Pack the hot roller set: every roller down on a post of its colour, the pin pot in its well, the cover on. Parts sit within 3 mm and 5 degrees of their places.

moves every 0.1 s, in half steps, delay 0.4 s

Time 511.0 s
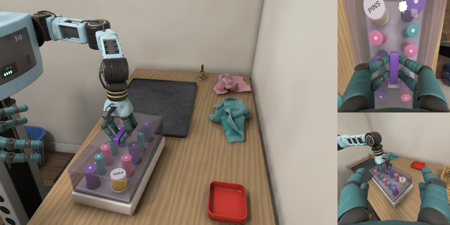C532 R424590370577526558556517419112t519434631i519566631m481566631r481434631e328622368 L462633424498600492403500525014t519515630i519485630m481485630r481515630e436573500

Lr500505501
L496494502m500497501
L497474504500498500500m500497501
L495450507498496500500t500508500i500492500m500491500r500508500
L490416515492490501500t500513500i500487500m500487500r500513500
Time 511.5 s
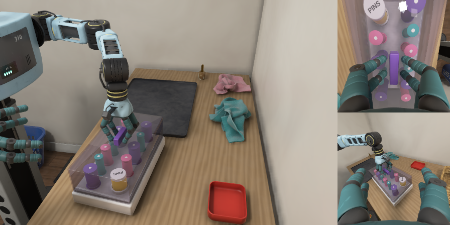C532 R424590370577526558556517419112t519434631i519566631m481566631r481434631e328622368 L462633424498600492403500525032t519524631i519476631m481477630r481524630e436573500

L483396524486480502500r500512500
L476398533476466503500t500507500
L469418542468456504500
L466442547462448503500
L464460547462448501500m500499500
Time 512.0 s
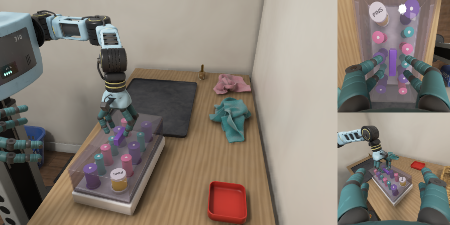C532 R424590370577526558556517419112t519434631i519566631m481566631r481434631e328623368 L461621425498599488402501520053t519535631i519466631m481465631r481534631e437568505

L465474541468456500500
L468484534476466499500i500499501
L478492521486480500500
hold
hold
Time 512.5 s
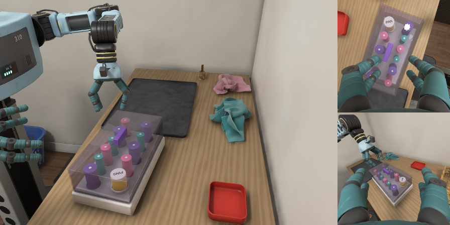C532 R424590371577526558556517419112t519434631i519566631m481566631r481434631e328623368 L455608433506593464401501486059t519538631i519463630m481463631r481537631e441564528

hold
hold
hold
hold
hold
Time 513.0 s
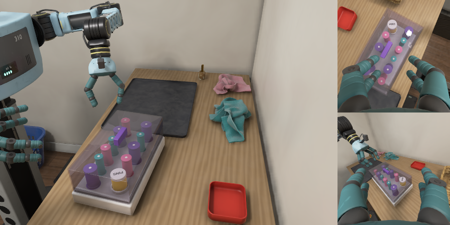C532 R424590370577526558556517419112t519434631i519566631m481566631r481434631e328622368 L452607435510591459403500477060t519538631i519462631m481462631r481537631e441564534

hold
hold
hold
hold
hold
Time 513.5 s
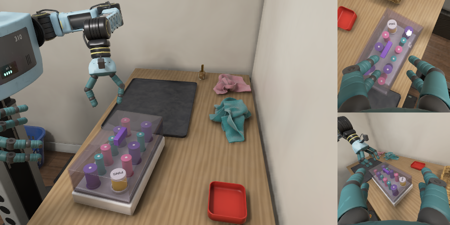C532 R424590370577526558556517419112t519434631i519566631m481566631r481434631e328622368 L452607435510591459403500477060t519538631i519462631m481462631r481537631e441564534

hold
hold
hold
hold
hold
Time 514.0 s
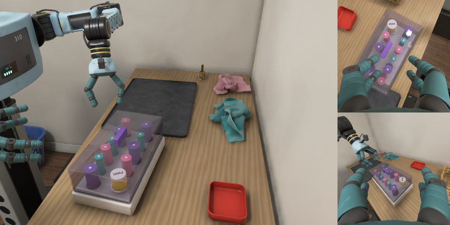C532 R424590370577526558556517419112t519434631i519566631m481566631r481434631e328622368 L452607435510591459403500477060t519538631i519462631m481462631r481537631e441564534

done
